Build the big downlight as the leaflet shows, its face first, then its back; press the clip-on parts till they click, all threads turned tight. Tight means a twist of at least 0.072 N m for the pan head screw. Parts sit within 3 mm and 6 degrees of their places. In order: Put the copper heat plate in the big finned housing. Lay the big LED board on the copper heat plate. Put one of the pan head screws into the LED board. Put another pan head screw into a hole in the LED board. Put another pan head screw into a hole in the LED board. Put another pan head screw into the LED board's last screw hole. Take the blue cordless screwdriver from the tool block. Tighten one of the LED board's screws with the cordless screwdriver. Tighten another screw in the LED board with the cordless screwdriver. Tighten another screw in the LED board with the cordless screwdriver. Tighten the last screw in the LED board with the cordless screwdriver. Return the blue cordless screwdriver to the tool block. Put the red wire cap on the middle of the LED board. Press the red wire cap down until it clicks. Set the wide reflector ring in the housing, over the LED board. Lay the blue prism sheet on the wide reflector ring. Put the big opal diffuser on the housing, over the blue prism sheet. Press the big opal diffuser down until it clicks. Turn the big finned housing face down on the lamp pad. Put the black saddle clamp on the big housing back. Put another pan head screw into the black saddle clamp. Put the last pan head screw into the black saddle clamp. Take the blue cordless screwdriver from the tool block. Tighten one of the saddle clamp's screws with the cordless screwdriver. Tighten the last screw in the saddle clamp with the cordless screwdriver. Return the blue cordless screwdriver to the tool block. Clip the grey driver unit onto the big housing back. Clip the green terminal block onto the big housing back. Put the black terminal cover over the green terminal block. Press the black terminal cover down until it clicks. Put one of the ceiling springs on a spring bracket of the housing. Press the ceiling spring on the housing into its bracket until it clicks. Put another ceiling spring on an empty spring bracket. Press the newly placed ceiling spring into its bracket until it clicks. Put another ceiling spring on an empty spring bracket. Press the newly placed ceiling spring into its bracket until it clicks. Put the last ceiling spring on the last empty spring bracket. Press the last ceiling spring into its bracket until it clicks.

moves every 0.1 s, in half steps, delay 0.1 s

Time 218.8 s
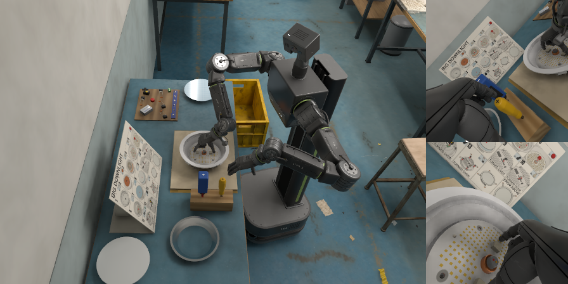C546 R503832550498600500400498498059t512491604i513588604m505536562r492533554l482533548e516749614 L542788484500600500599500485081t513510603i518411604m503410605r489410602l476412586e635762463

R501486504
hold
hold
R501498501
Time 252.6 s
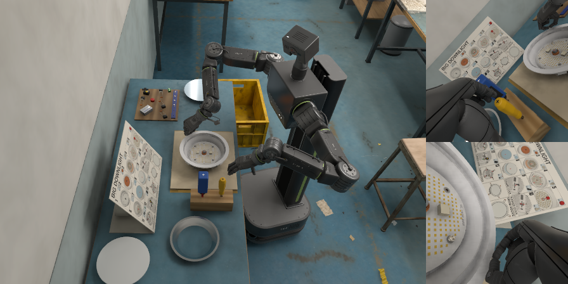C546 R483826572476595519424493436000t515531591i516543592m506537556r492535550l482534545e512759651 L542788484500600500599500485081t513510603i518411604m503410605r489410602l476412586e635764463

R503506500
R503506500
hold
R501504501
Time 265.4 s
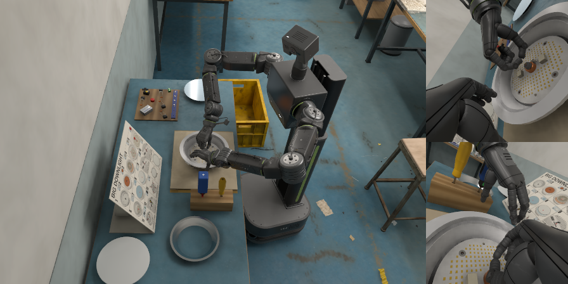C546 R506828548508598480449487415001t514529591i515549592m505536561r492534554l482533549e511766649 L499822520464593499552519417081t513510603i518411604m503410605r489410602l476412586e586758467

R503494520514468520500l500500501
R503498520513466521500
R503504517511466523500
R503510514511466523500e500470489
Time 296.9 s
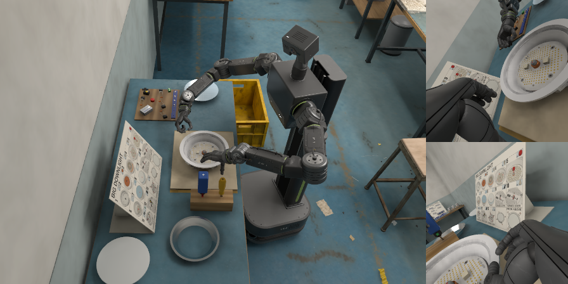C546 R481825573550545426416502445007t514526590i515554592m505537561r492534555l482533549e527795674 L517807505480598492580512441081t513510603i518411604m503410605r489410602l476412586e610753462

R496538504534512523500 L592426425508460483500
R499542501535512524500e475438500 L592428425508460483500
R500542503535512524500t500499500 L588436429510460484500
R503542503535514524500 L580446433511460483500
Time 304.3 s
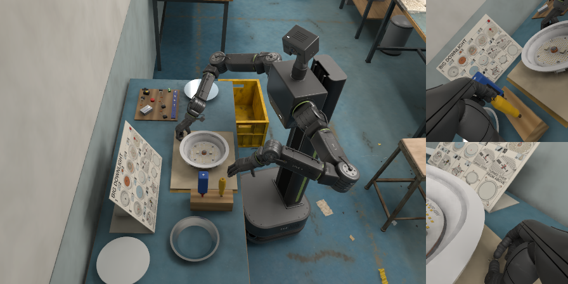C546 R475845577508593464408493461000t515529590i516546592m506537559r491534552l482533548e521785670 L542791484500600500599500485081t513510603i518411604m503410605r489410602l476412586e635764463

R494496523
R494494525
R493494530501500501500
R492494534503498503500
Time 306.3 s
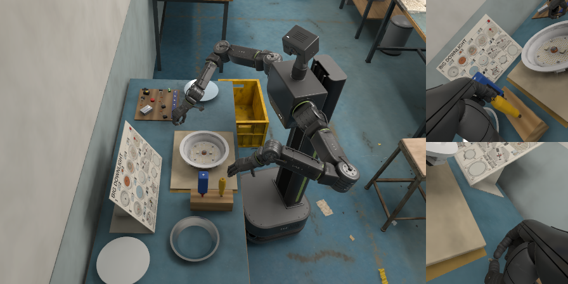C546 R467843605487599493419486443000t515529590i516546592m506537559r491534552l482533548e526776683 L542791484500600500599500484081t513510603i518411604m503410605r489410602l476412586e635764463

hold
R500498506
hold
hold
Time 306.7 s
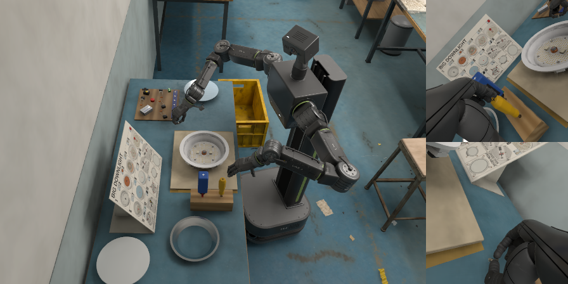C546 R467843607486599495420486442000t515529590i516546592m506537559r491534552l482533548e526776684 L542791484500600500599500485081t513510603i518411604m503410605r489410602l476412586e635764463

hold
R501498504500500503500
R500498508501498504500
R497500514506498506500
R496500521507496507500
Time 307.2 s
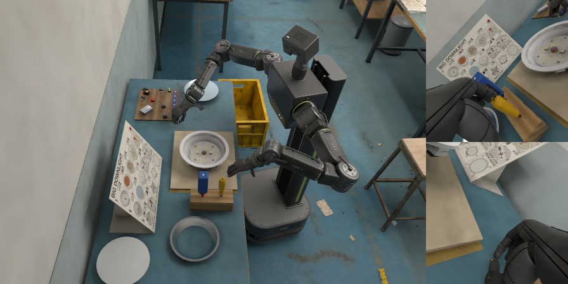C546 R466843608485599496420485441000t515529590i516546592m506537559r491534552l482533548e527776684 L542791484500600500599500484081t513510603i518411604m503410605r489410602l476412586e635764463

R494500525511494508500
R494498531513492510500
R493498535516492513500
R490498541516492516500
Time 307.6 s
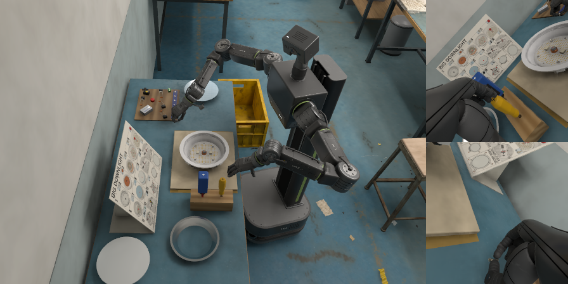C546 R465843612480598502423486437000t515529590i516546592m506537559r491534552l482533548e528775686 L542791484500600500599500485081t513510603i518411604m503410605r489410602l476412586e635764463

R490500541516492516500
R490500541517492514500e507492510
R490500541517490514500e507492510
R490500541517490514500e509492511
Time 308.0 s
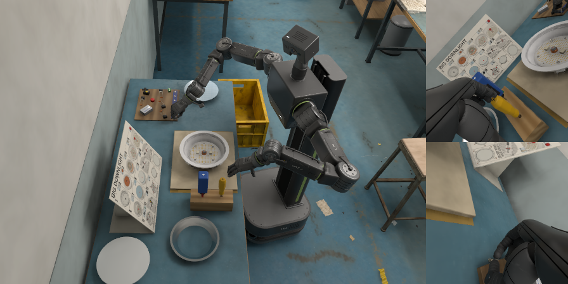C546 R463843619472595510428485432000t515529590i516546592m506537559r491534552l482533548e530774689 L542791484500600500599500485081t513510603i518411604m503410605r489410602l476412586e635764463

R490502541517490514500e510496513
R490502544517492514500e511496514
R490502541517492514500
R490502538517492514500
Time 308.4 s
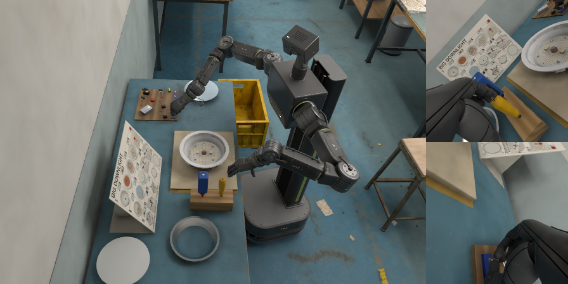C546 R461843626463591517433487427000t515529590i516546592m506537559r491534552l482533548e532773691 L542791484500600500599500484081t513510603i518411604m503410605r489410602l476412586e635764463

R492502537516492513500
R493502535514492511500
R494502531513494510500
R493502527511494508500
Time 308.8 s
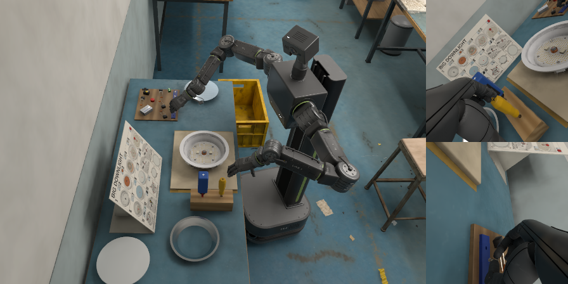C546 R459844633456587523437489423000t515529590i516546592m506537559r491534552l482533548e534773693 L542791484500600500599500484081t513510603i518411604m503410605r489410602l476412586e635764463

R494502523509496508500
R497502517507496507500
R500502511
R500500506503498503500
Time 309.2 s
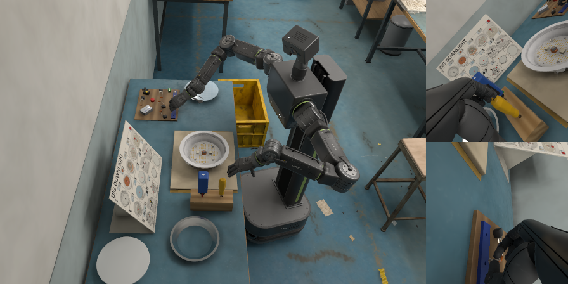C546 R457844636451583527440490421000t515529590i516546592m506537559r491534552l482533548e535774694 L542791484500600500599500484081t513510603i518411604m503410605r489410602l476412586e635764463

R500500503
hold
hold
R501498501
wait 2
R503498500503500503500
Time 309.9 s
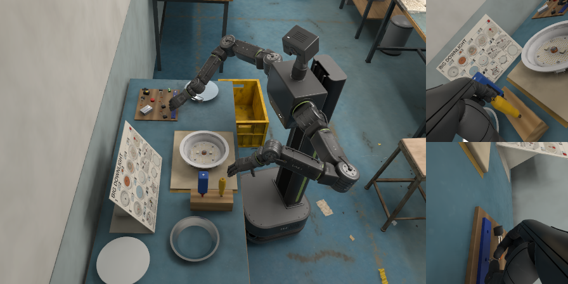C546 R457844637450583527440490420000t515529590i516546592m506537559r491534552l482533548e535774694 L542791484500600500599500484081t513510603i518411604m503410605r489410602l476412586e635764463

R503500500504502507500
R503500500509502511500
R503502500511502514500
R503502500511502517500
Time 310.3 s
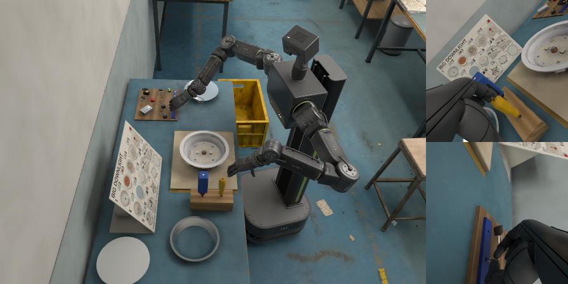C546 R457844637446579531440491420000t515529590i516546592m506537559r491534552l482533548e535775694 L542791484500600500599500485081t513510603i518411604m503410605r489410602l476412586e635764463

R504502499513502518500
R504502499514502520500
R504502499514502520500
R503502500511502517500
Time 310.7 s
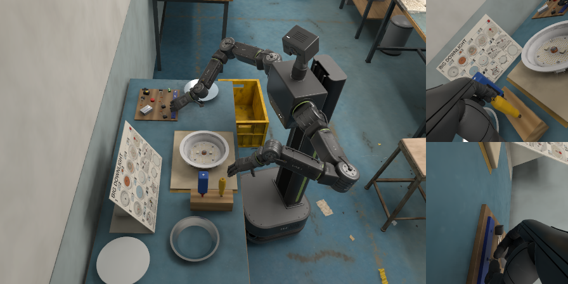C546 R457845637439570537440490420000t515529590i516546592m506537559r491534552l482533548e535778693 L542791484500600500599500485081t513510603i518411604m503410605r489410602l476412586e635764463

R503502500509502514500
hold
R501500499503500506500
hold
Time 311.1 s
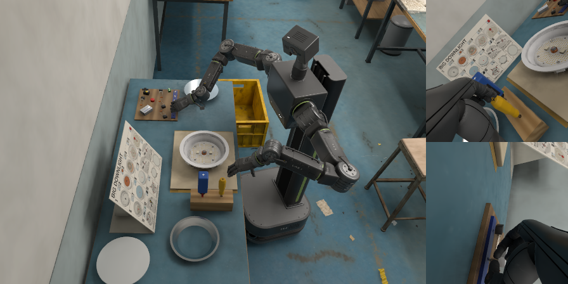C546 R457845637435564540440490420000t515529590i516546592m506537559r491534552l482533548e535780692 L542791484500600500599500484081t513510603i518411604m503410605r489410602l476412586e635764463

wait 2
R501500501
R501502501
R501504501
R501504501
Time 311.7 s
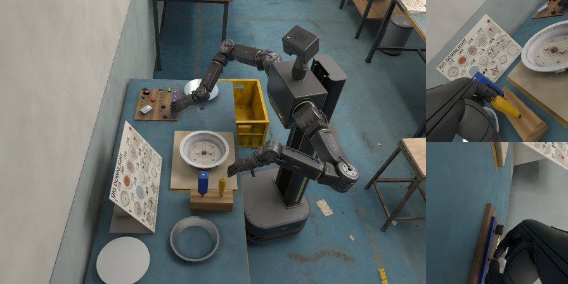C546 R457845637435564540441490420000t515529590i516546592m506537559r491534552l482533548e535780692 L542791484500600500599500485081t513510603i518411604m503410605r489410602l476412586e635764463

R501504501
hold
R501502501
hold
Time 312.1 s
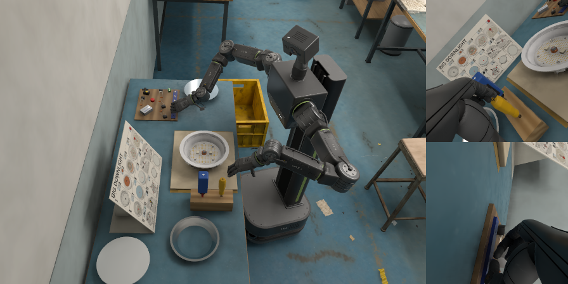C546 R457846637435564540441490420000t515529590i516546592m506537559r491534552l482533548e534780692 L542791484500600500599500485081t513510603i518411604m503410605r489410602l476412586e635764463

hold
hold
Rt501501500i500499500
hold
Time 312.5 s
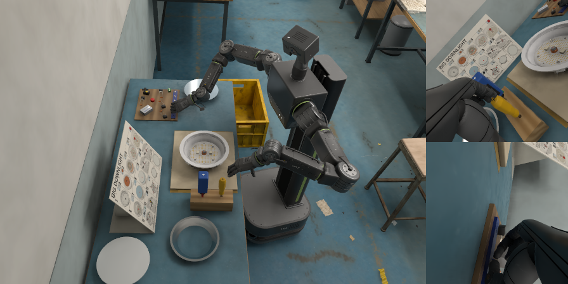C546 R457846637435564540441490420000t514529590i516546592m506537559r491534552l482533548e534780692 L542791484500600500599500485081t513510603i518411604m503410605r489410602l476412586e635764463

Rt500499500i500501500
Rt500498500
Rt500497500i500502500
Rt500496500i499503500
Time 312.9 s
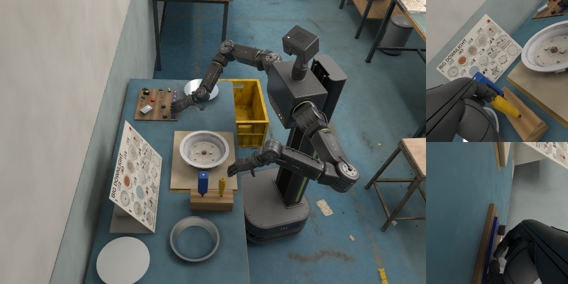C546 R457846637435564540441490420001t514528590i516547592m506537559r491534552l482533548e534780692 L542791484500600500599500485081t513510603i518411604m503410605r489410602l476412586e635764463

Rt500494502i499507500
Rt500494501m500500502r500500502l500500501
Rt500495501
Rt501496500m500500502
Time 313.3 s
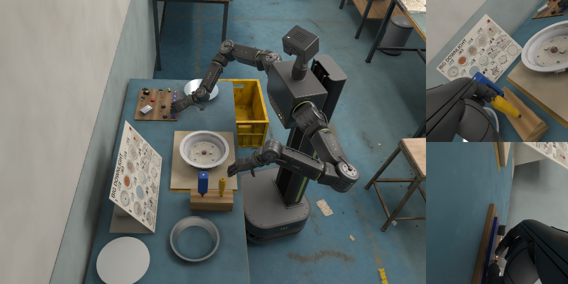C546 R457846637435564540441490420009t514523590i515553592m506537560r491534553l482533548e534780692 L542791484500600500599500484081t513510603i518411604m503410605r489410602l476412586e635764463

Rr500500502l501500501
R501500501
hold
R501498501t501499501m500500501l500500501
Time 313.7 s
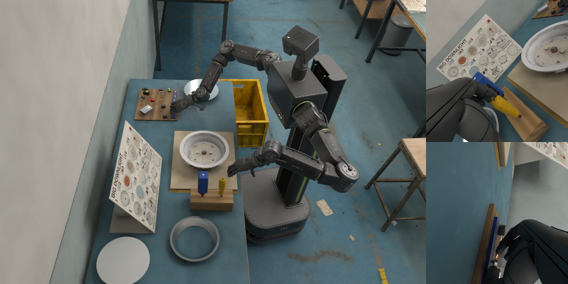C546 R457846637435564541441490420012t514521590i515554592m506537562r491534555l482533549e534780692 L542791484500600500599500485081t513510603i518411604m503410605r489410602l476412586e635764463

R501494501501500499500
R501490501497500494500t501500501
R501486501493500487500
R501484501486498477500t500503500
